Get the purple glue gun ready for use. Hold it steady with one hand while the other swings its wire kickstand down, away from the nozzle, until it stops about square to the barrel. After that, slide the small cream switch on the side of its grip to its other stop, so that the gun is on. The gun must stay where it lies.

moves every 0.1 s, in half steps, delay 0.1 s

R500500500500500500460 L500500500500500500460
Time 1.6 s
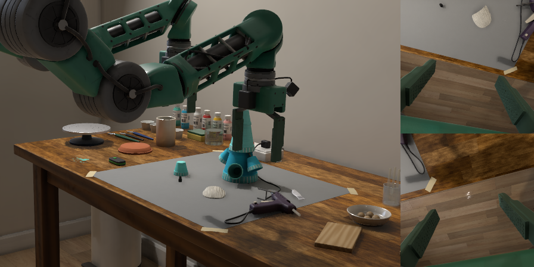C512 R532580558500600500565500424104e465538495 L487571644500600500565500424104e409530595

R505496511502494499460 L511498501499502498460
R515492527504484499460 L526496504501502497460
R526486549506474498500 L544490507505504494500
R532482561506466498500 L557488509504504492460
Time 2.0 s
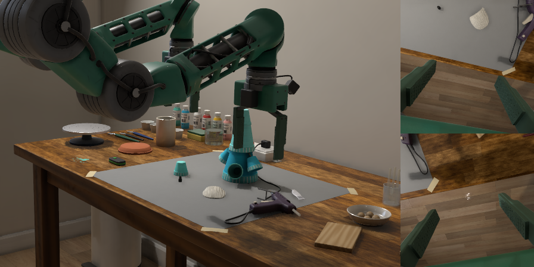C512 R534579561500600501570501428104e466538496 L490571645501600500564500423100e411529595

R534480569508462498460 L565488507503506491460
R537478570508462498463 L572488509505508490460
R537478570508460498500 L574486510507508489460
R537478570508460498500 L576486510505508490460
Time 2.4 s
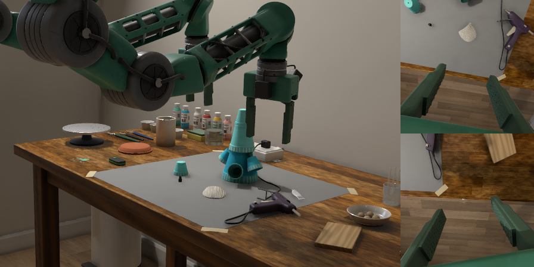C512 R541575575500600506586503448073e474535505 L503569646507600503560499420065e418527598

R535478573509460495500 L576484510505506490460
R535480573510460497500 L576484510505508490460
R535480571510460497500 L574486510505508490460
R537478570510460497500 L576486510505508488467
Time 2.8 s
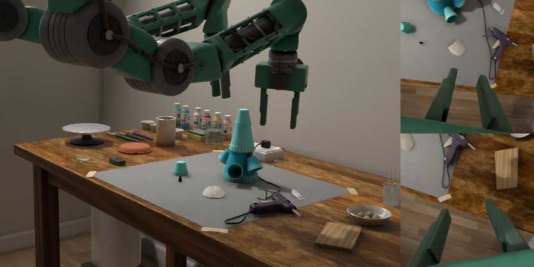C512 R548571589500599511597503474058e483529514 L518566648513599506556498417029e427522601

R535478571510460497500 L576486510507506487500
R535478571508462498500 L576486510507506487500
R535480571507462496500 L574486510505508490500
R535478571509460495500 L573484511505508490500
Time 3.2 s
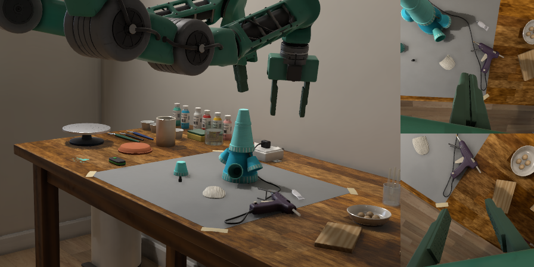C512 R555567603497599516600502502058e491521524 L533563650521597509552497414000e435516603

R533480567510462497500 L566484509505506490500
R533480565508464498500 L561488506505506490500
R529482558508468498500 L552490507504506492500
R524486549508472498500 L544492507503504495500
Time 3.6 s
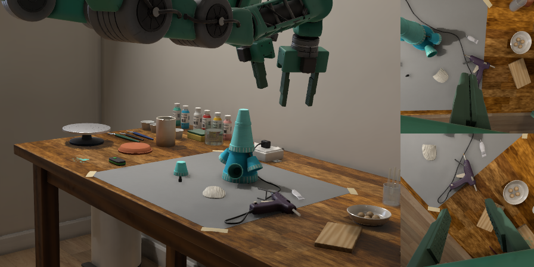C512 R561563616494598520596500528058e500510533 L546560652527596511547497412000e443507605

R516492531506482498500 L531494505503502495500
R509496514
hold
R498502501500500500500
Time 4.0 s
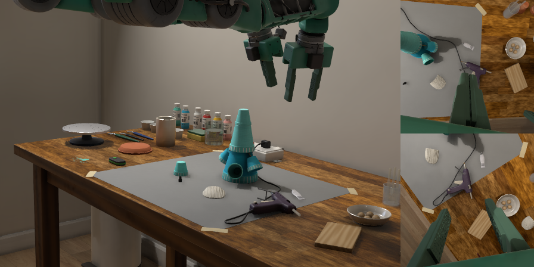C512 R564561622493597522593498538058e504501539 L551559653529595512546497411000e447501606

hold
hold
hold
R500506500 L500506500
R500514500e500510500 L500514500e503508501
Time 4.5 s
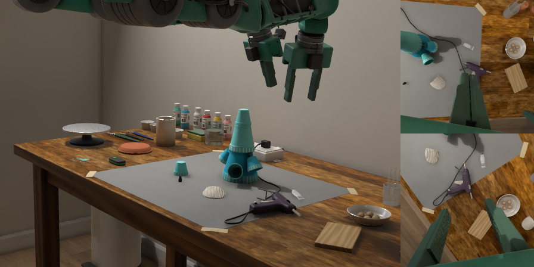C512 R564561622493597522593498538058e504501539 L551559653530595512546497411000e447501606

R500526500e500520500 L500526500e503520501
R500536500e500530500 L500538500e503530501
R500542500e500534500 L500542500e500534500
R500538500e500534500 L500538500e501534502
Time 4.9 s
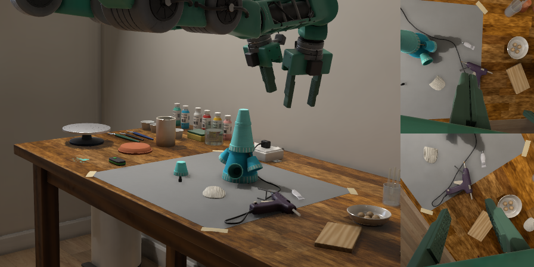C512 R564566622493597522593498538058e504504539 L551564653529595512546497411000e447504606

R500534500e500534500 L500532500e500532500
R500530500e500532500 L500532500e500532500
R500532500e500532500 L500532500e503532501
R500530500e500532500 L500532500e503534501
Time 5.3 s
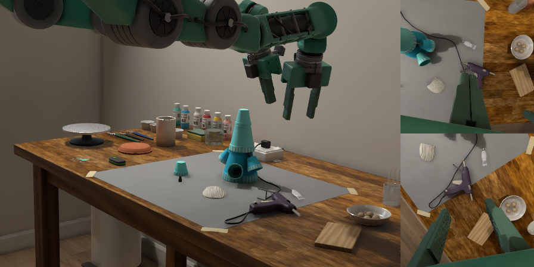C512 R564573622493597522593498538058e504511539 L551571653530595512546497411000e447511606

R499534498e500534500 L500532500e503534501
R500532500e500532500 L500530500e503532501
R500532500e500532500 L500530500e502532499
R500534500e501534502 L500534500e502532499
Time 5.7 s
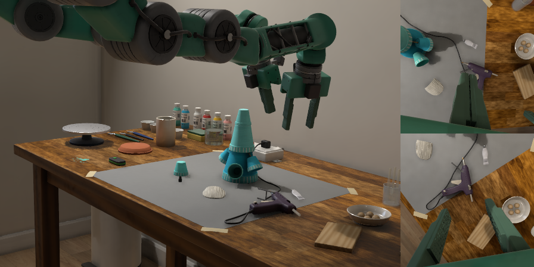C512 R564580622493597522593498538058e504518539 L551578653529595512546497411000e447518606

R500534500e500534500 L500534500e500532500
R500532500e500532500 L499530498e503532501
R500526500e500530500 L500528500e503532501
R502528499e500530500 L500530500e503532501
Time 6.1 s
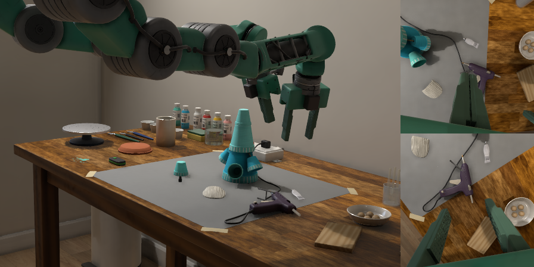C512 R564586622493597522593498538058e504524539 L551584653529595512546497411000e447524606

R500534500e500532500 L500534500e503532501
R500534500e500532500 L500532500e503532501
R500532500e500532500 L500532500e503532501
R500532500e500532500 L500530500e501530502
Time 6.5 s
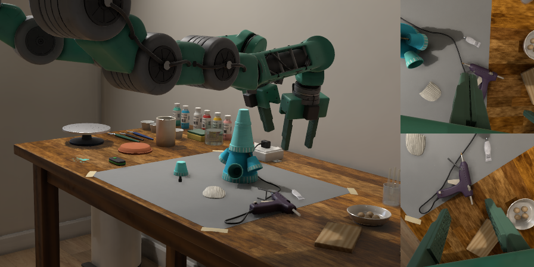C512 R564593622493597522593498538058e504530539 L551591653529595512546497411000e447530606

R500530500e501532502 L500528500e501530502
R500532500e500530500 L500532500e503532501
R500530500e500532500 L500534500e503532501
R500532500e500532500 L500534500e500532500
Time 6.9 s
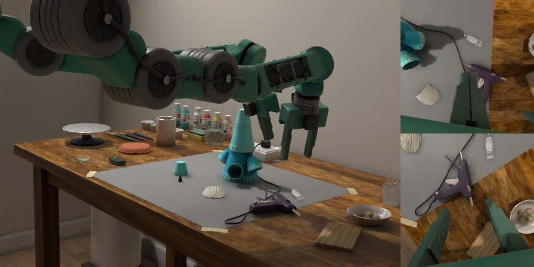C512 R564599622493597522593498538058e504537539 L551597653530595512546497411000e447537606

R500530500e500532500 L500530500e500532500
R500530500e501530502 L500528500e501532502
R500532500e500532500 L500530500e503530501
R500530500e501532502 L500530500e503530501
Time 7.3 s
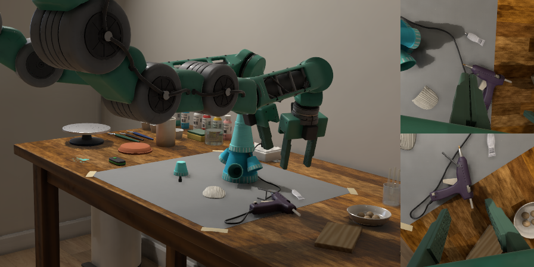C512 R564605622493597522593498538058e504543539 L551603653529595512546497411000e447543606

R500532500e501532502 L499534498e503532501
R500530500e500530500 L500532500e500532500
R500530500e500530500 L500528500e501530502
R500530500e500530500 L500528500e503530501
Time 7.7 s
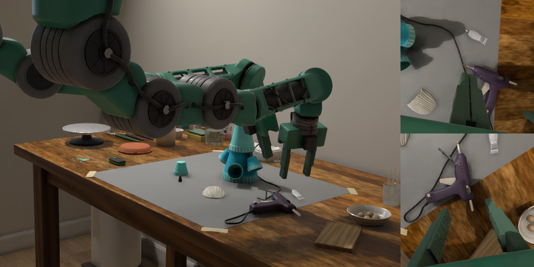C512 R564611622493597522593498538058e504549539 L551610653529595512546497411000e447549606

R500530500e501532502 L500530500e503530501
R500530500e500528500 L500532500e503530501
R500528500e500528500 L500528500e503530501
R500524500e501528502 L500524500e501530502
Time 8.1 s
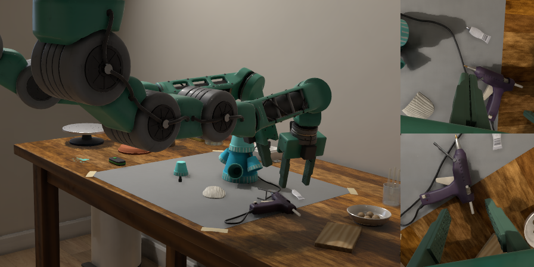C512 R564617622493597522593498538058e504555539 L551615653529595512546497411000e447555606

R500514500e500526500 L500514500e500524500
Re500512500
Re501504502 Le503504501
hold
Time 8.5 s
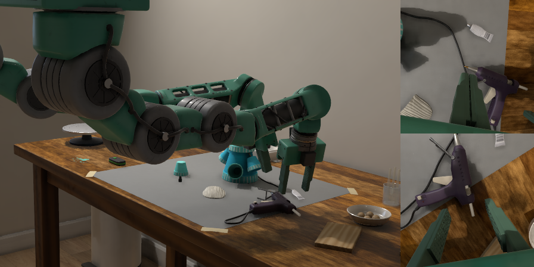C512 R564621622493597522593498538058e504560539 L551619653530595512546497411000e447560606

hold
hold
R497516499 L497514499
R497532499 L497530499
